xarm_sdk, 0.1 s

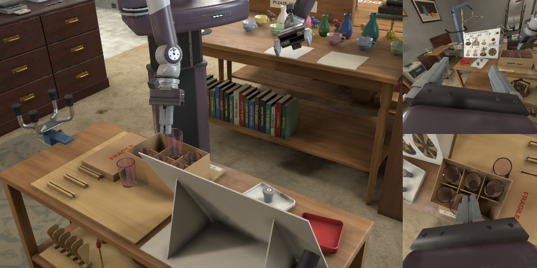R 453 -236 156, 39 -25 -89, -55 -84 -1, 5. L 349 252 303, 83 -56 -7, -54 -76 -37, 94. Base. Camera 1592 -537 796, -82 30 -49, 37 93 -5
right.set_servo_cartesian([452.7, -235.6, 156.4, -179.5, -27.5, -33.4])
right.set_gripper_position(46)
left.set_servo_cartesian([348.7, 252.3, 303.3, -100.8, -67.8, -113.8])
left.set_gripper_position(850)
base.move(0.0, 0.0, 0.0)

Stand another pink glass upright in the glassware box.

right.set_servo_cartesian([452.8, -235.0, 120.1, -179.1, -27.9, -33.6])
right.set_gripper_position(26)
left.set_servo_cartesian([349.3, 252.1, 303.1, -100.7, -67.8, -114.0])
base.move(0.0, -0.1, 0.0)
